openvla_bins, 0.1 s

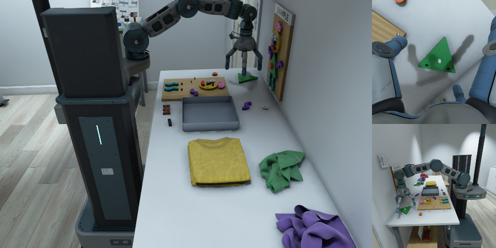R 289 -287 1506, 3 85 53, 99 5 -14, 140, tips 0 -80 158, 124 0 138, 0 79 158, -124 0 138. Base. Camera 644, -3 -84 -54

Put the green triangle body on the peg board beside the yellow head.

130 131 131 127 125 126 224 128 128 128 128 128 128 128 128 128 128 128 128 128 128 128
